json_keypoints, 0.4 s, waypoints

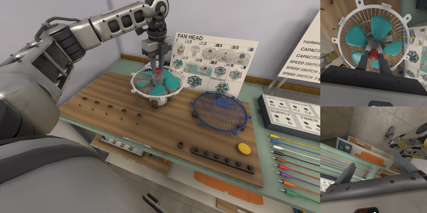R 206 -365 258, 0 0 -100, -76 65 0, 110. L 502 303 208, 0 0 -100, 95 -30 0, 29. Base. Head 32 47. Camera 108 42 477, 58 36 -73, 53 -85 0
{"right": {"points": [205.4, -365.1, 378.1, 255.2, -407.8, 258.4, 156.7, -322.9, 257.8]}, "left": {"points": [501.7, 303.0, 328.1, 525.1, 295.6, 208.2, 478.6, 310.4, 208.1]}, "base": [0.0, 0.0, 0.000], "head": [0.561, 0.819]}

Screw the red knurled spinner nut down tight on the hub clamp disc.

{"left": {"points": [502.1, 302.5, 317.3, 510.5, 296.3, 197.3, 494.0, 307.7, 197.3]}, "base": [-0.1, 0.0, 0.000]}
